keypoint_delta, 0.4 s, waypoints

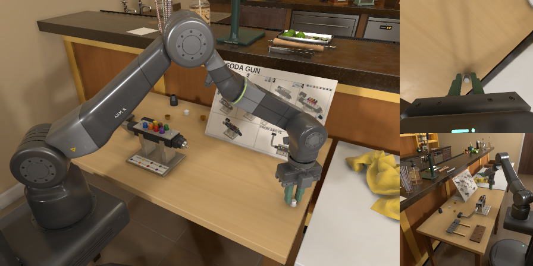R 258 615 608, 0 100 0, 97 0 24, 22. Base. Camera 1416, -1 54 84, 100 2 0

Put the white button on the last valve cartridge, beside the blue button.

R500501500521499505479499495 B500500500
